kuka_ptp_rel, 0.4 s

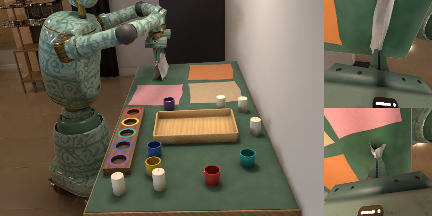R joints 120 15 -96 93 -110 106 -44, 513 -20 910, -1 0 -100, -100 5 1, 2. L joints 118 37 -94 104 137 -111 9, 520 153 910, -1 0 -100, -100 7 1, 2. Torso joints 178. Base. Camera 743 -1729 1467, -12 89 -44, 99 9 -8

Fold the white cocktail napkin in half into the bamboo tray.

R: PTP_REL {A1 1.01, A2 -2.47, A3 2.88, A4 0.48, A5 -0.13, A6 2.72, A7 16.99}
L: PTP_REL {A1 -0.73, A2 -1.60, A3 3.44, A4 -7.61, A5 2.90, A6 -6.51, A7 -16.64}
L: GRIP(0.4)
